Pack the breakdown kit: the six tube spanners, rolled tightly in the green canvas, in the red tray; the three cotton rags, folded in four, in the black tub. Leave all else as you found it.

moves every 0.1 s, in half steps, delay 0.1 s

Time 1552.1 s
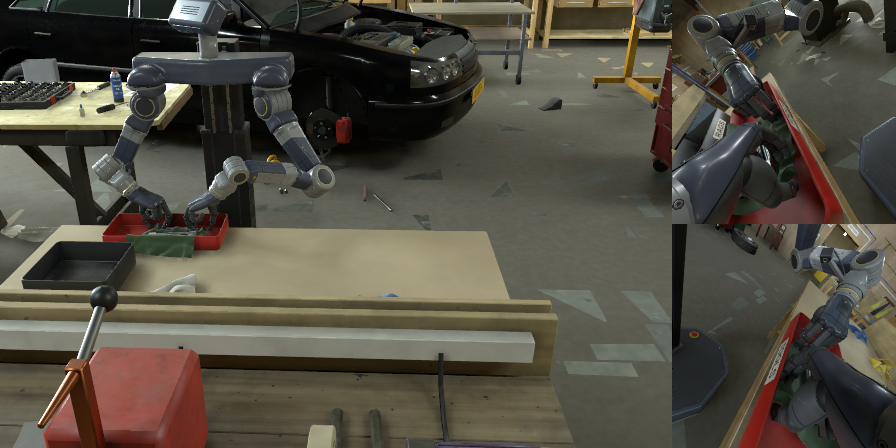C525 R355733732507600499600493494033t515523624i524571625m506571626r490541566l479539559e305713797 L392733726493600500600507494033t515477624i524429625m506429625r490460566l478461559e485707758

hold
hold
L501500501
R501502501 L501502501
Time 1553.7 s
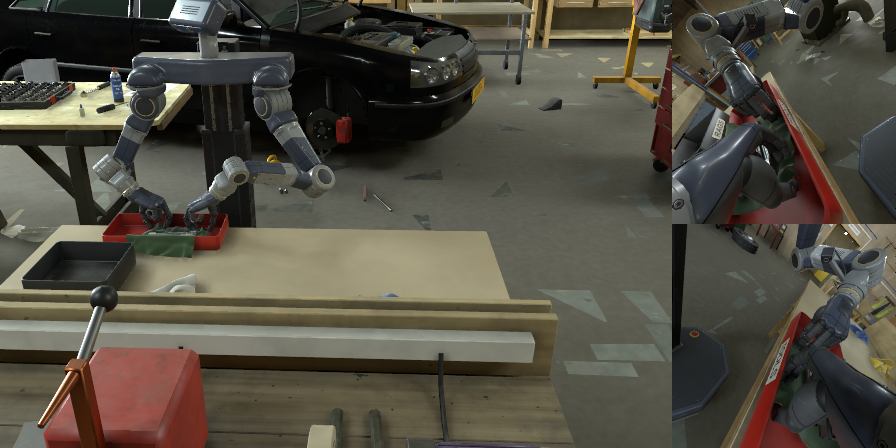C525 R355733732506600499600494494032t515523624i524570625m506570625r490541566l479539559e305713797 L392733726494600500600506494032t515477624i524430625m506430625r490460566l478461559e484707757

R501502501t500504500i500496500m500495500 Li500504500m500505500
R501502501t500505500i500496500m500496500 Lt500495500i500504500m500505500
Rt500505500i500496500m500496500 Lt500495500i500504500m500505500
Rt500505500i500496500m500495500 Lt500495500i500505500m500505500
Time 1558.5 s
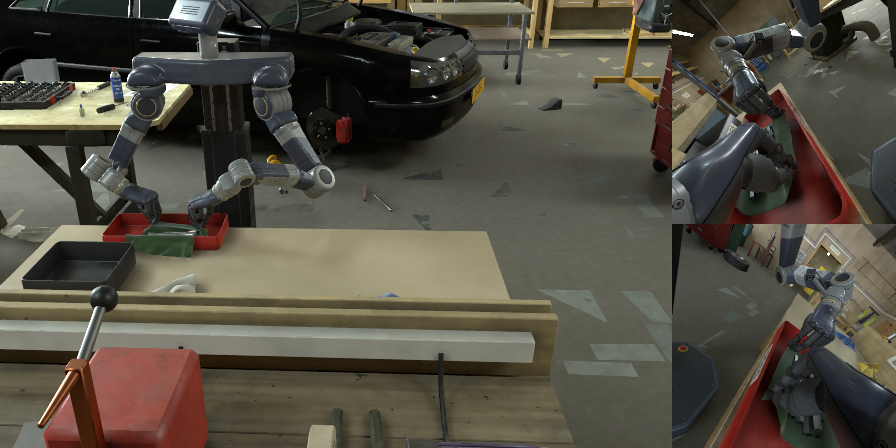C525 R354726727521598502598480494000t516540625i522549625m507548626r490543556l478541551e302711792 L391728722480598505598520494000t515461625i526453625m506450626r490457555l478458551e484708759

R495488487501498493500 L500494492502500507500
R495488487503500494500 L500494492505502507500
R495490487504500493500 L500494492505502507500
R495492487502500491500 L501494490505500507500
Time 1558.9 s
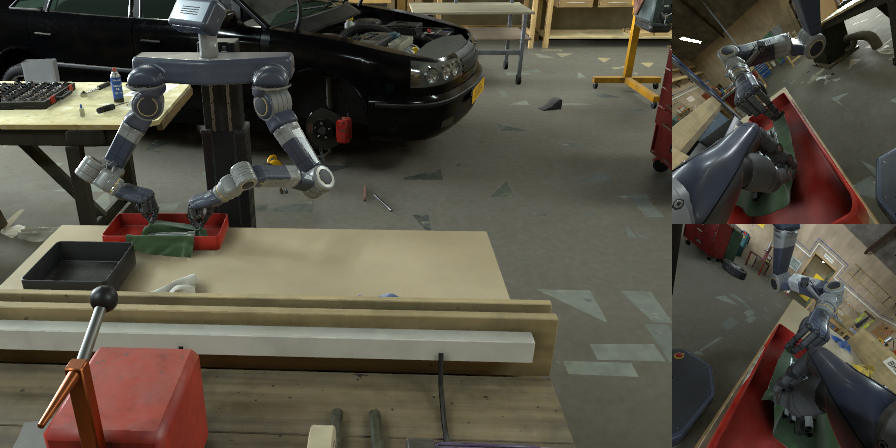C525 R353723724526596505596474494000t516540625i522549625m507548626r490543556l478541551e300710788 L391727720475597508597525494000t515461625i526453625m506450626r490457555l478458551e484708759

R497492486502498491500 L500494492503500508500
R495492485502498491500 L502494491503502508500
R495494487503500494500 L501496493505502507500
R497494489503500494500 L501498493503500506500
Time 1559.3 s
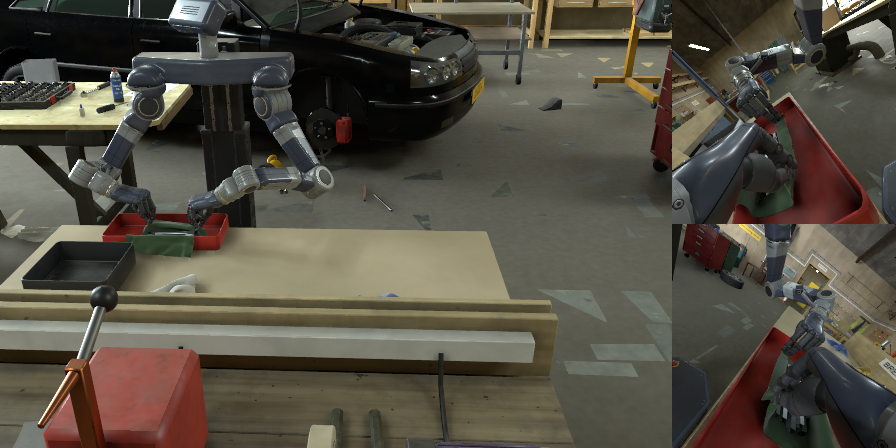C525 R352722721532595507595469495000t516540625i522549625m507548626r490543556l478542551e299709785 L391726718470595511595531494000t515461625i526453625m506450626r490457555l478458551e483708758

R497494492503500494500 L500496494502500504500
R498496496 L500496497502500504500
hold
L501500501
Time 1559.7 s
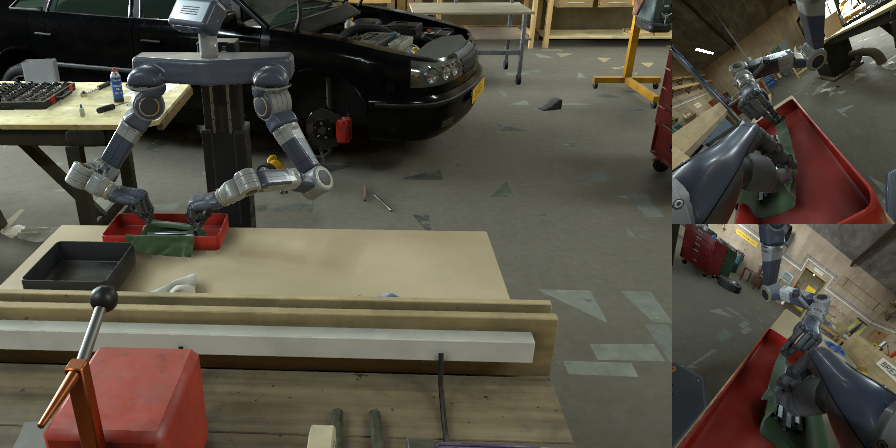C525 R352721719534594508594466494000t516540625i522549625m507548626r490543556l478541551e299708784 L390725717467594513594534495000t515461625i526453625m506450626r490457555l478458551e483709758

hold
hold
hold
hold
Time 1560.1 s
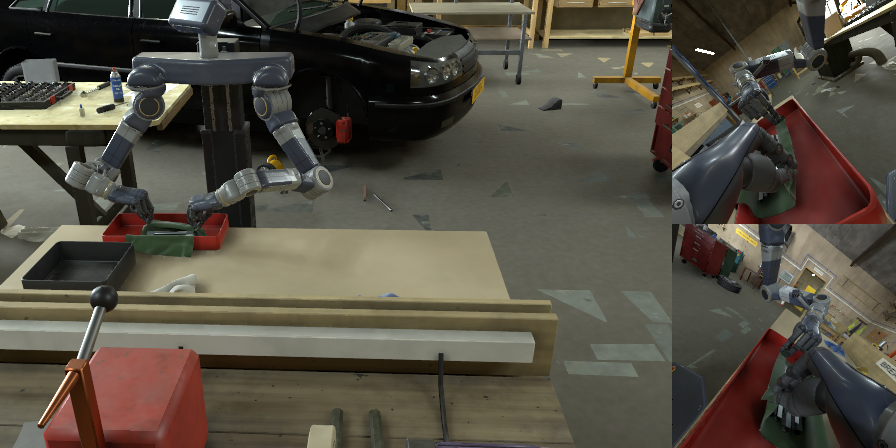C525 R352721719534594508594466494000t516540625i522549625m507548626r490543556l478541551e299708784 L391725717467594512594534495000t515461625i526453625m506450626r490457555l478458551e483709758

hold
hold
hold
hold
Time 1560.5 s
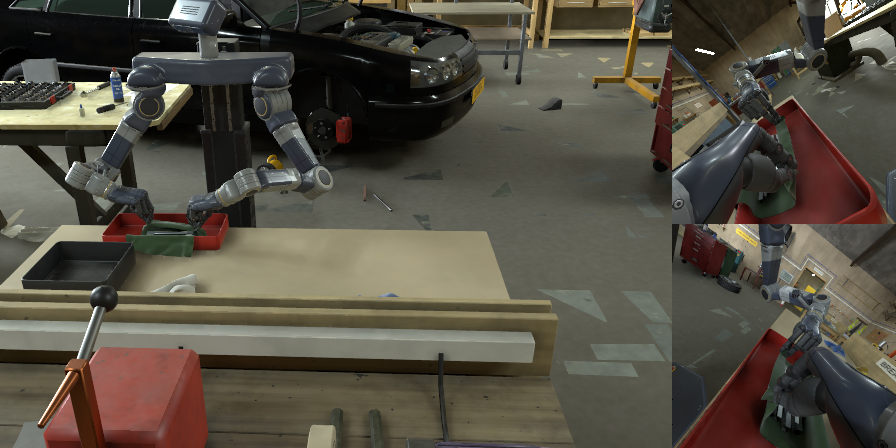C525 R352721719534594508594466494000t516540625i522549625m507548626r490543556l478541551e299708784 L391725717467594512594534495000t515461625i526453625m506450626r490457555l478458551e483709758

hold
hold
R500498497500500497500 L503498500
R500498494 L501498499501502501500
